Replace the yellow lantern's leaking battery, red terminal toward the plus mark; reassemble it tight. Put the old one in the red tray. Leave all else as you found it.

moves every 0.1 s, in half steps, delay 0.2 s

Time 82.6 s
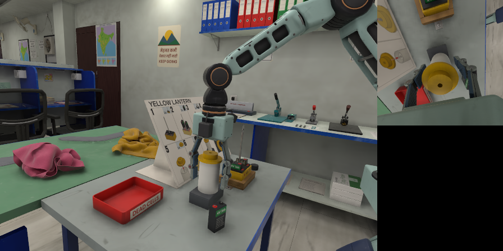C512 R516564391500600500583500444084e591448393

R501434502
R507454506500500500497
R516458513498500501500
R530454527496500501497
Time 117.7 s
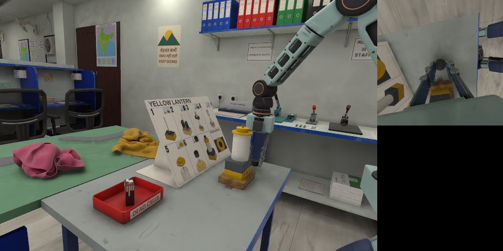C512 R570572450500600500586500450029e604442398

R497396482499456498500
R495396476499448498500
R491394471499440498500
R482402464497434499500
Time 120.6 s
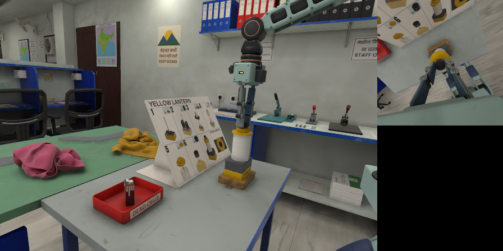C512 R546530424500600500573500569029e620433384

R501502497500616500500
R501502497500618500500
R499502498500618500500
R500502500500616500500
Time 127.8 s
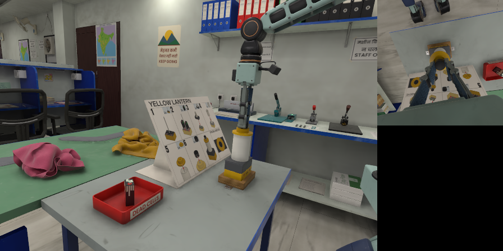C512 R546530424500600500442500418028e617433379

R500500500502618499500
R502500499500620500500
R502500499500616500500
R501498497500618500500e491504482
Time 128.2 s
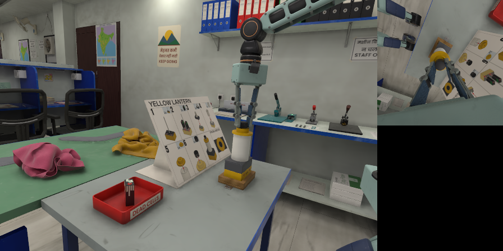C512 R546530424500600500400500495028e616434377

R500498500500618500500
R499500498500618500500
R500500500500618500500
R500498500500610500512
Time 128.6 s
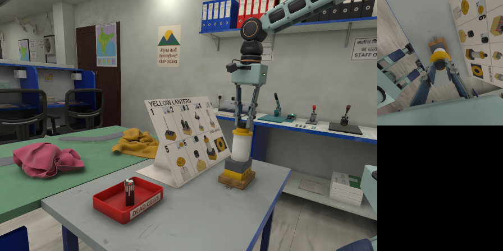C512 R546530424500600500434500575028e614434374

R500498500500570500500
R502500499500524500500
hold
R500500500
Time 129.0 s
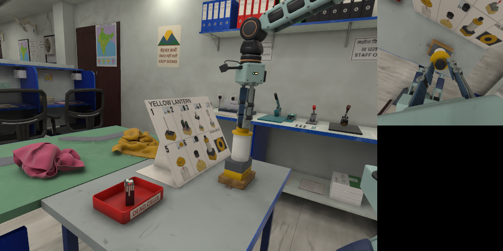C512 R546530424500600500492500600040e612435371

hold
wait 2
R500500500500450500500
R500500500500400500500
R501500502500384500500
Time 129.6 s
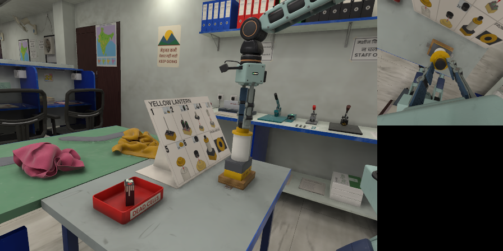C512 R546530424500600500492500600040e612435371

R500500500502384499500
R500500500500384500500
R500500500500382500500
R500500500500382500500
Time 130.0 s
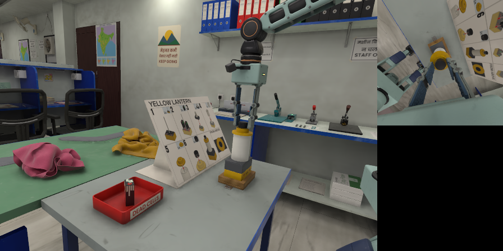C512 R546530424500600500422500562040e615434375

R500500500499384498500
R500500500499384498500
R498500501500380500500e501498504
R500498500500382500500
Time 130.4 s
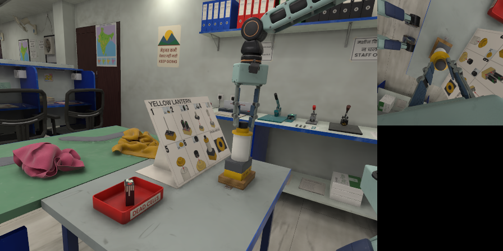C512 R546530424500600500406500467040e616434379

R500500500502380499500
R501500502502384499500
R500500500500380500500
R500500500499384498500
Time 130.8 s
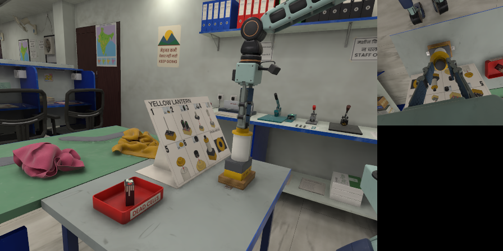C512 R546530424500600500468500405040e618433380

R500500500499382498500
R499500498500384500500
R500500500500382500500
R500500500502384499500
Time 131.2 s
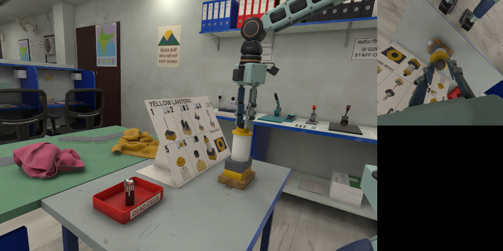C512 R546530424500600500544500410040e618433381

R500500500502384499500
R500500500499380498500
R500500500499380498500
R500500500500382500500
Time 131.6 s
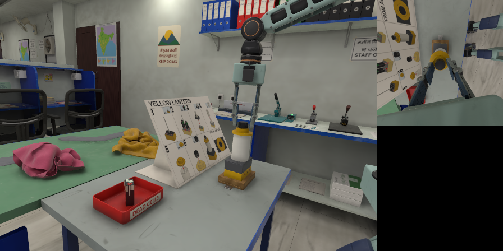C512 R546530424500600500597500478040e619433383

R500500500500390500460
R500500500500430500500
hold
hold
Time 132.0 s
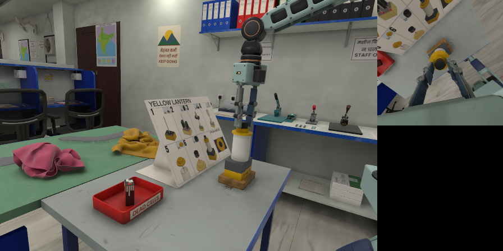C512 R546530424500600500575500566035e620433385

R500500500500500500500
hold
R500500500500508500500
R500500500500550500500e496500491
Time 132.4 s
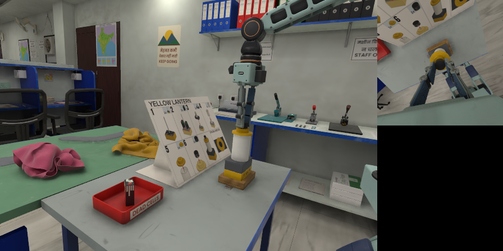C512 R546530424500600500572500569029e620433385

R500500500500596500500
R500500500500614500500
R500500500501616502500
R500498500501616502500
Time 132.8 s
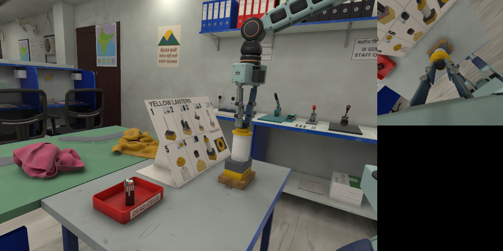C512 R546530424500600500593500538029e619433383

R500500500501618502500
R500500500501618502500
R500500500501618502500
R500500500501616502500
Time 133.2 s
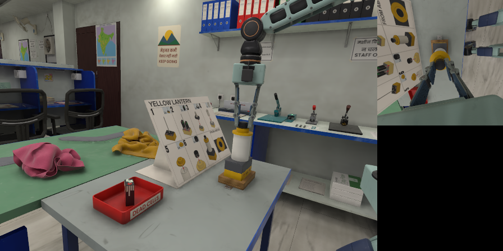C512 R546530424500600500581500441029e618433382

R500500500501620502500
R500500500501618502500e495502487
R500500500500620500500
R500498500500620500500
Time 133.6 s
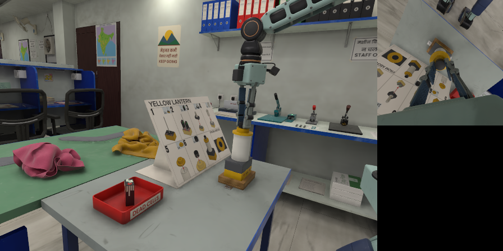C512 R546530424500600500517500401029e618433381

R500500500500620500500
R500498500502616499500
R500498500502618499500
R502500499500616500500
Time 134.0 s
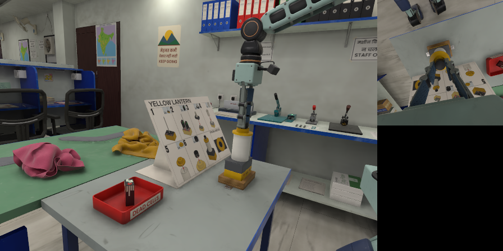C512 R546530424500600499433499426029e617434379

R502500499500620500500
R500498500500618500500e489502483
R500498500500616500500
R499498498500618500500
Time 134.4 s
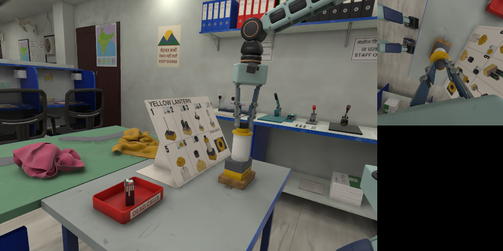C512 R546530424499600500400500507029e616434377

R502498499500620500500
R502498499500618500500
R500498500500610500511
R500498500500566500500
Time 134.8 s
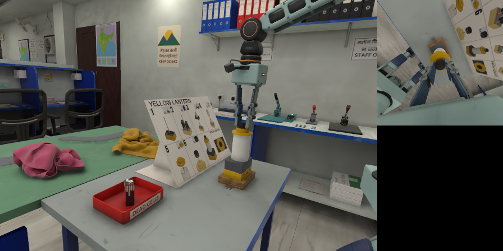C512 R546530424500600500443500582029e614434374

R500498500500522500500
hold
R500500500499492498500
R500500500499450498500
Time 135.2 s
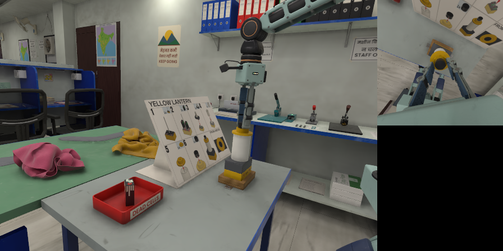C512 R546530424499600500492500600040e613435372

R500502500500406500500
R500500500500386500500
R500498500502380499500
R500500500500382500500e507498508
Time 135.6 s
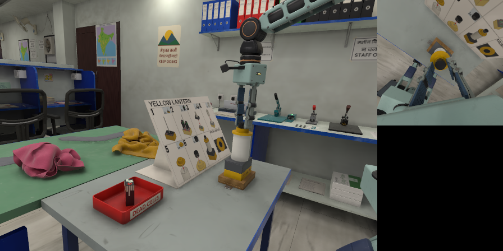C512 R546530424500600500457500590040e613435374

R500500500500382500500
R500500500500384500500
R500500500500380500500
R500500500499382498500
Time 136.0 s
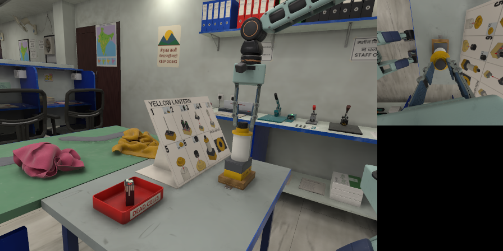C512 R546530424500600500403500523040e615434376

R500500500499384498500
R500500500500380500500
R500500500500382500500
R500500500500384500500
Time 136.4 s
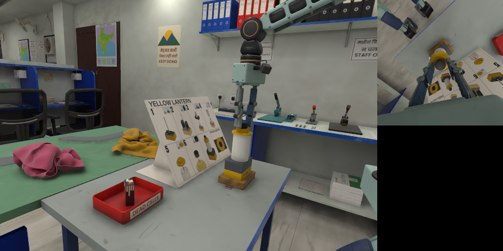C512 R546530424500600500422500438040e616434379

R500500500502380499500
R501500502502382499500
R500500500499384498500
R500500500499384498500
